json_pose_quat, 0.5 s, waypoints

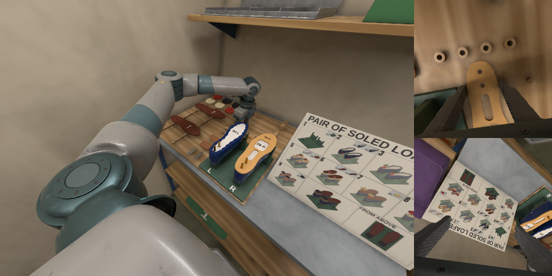R 414 -219 387, 48 26 -84, -47 88 0, 128. L 672 321 24, -1 0 -100, 100 -5 -1, 69. Base. Camera 115 56 539, 53 49 -69, 68 -73 0
{"right": {"position": [0.414, -0.219, 0.387], "rotation": [0.275, -0.232, 0.931, 0.069], "gripper": 0.128}, "left": {"position": [0.672, 0.321, 0.024], "rotation": [0.003, -0.723, -0.691, 0.001], "gripper": 0.069}, "base": [0.000, 0.000, 0.000]}

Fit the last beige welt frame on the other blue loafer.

{"left": {"position": [0.672, 0.321, 0.023], "rotation": [-0.001, -0.723, -0.691, 0.001], "gripper": 0.055}}
